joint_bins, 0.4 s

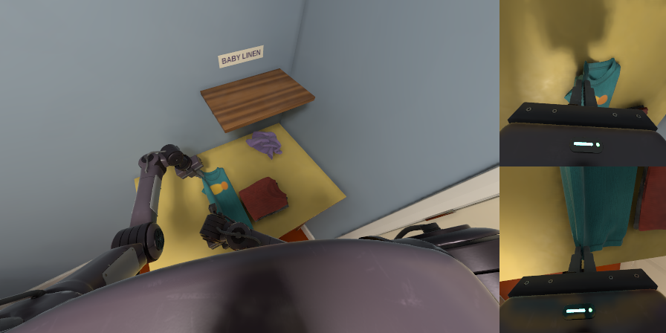R joints 1 8 -61 100 0 -98 44, 265 45 59, 3 -11 -99, 29 -95 11, 4. L joints 30 3 5 54 -61 -70 71, 578 149 60, 9 -29 -95, 27 -91 31, 4. Torso joints 867. Base. Camera 124 -12 765, 54 -10 -83, -18 -98 0

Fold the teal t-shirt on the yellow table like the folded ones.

130 120 122 111 130 141 132 2 124 136 123 124 136 136 119 2 128 128 128 128
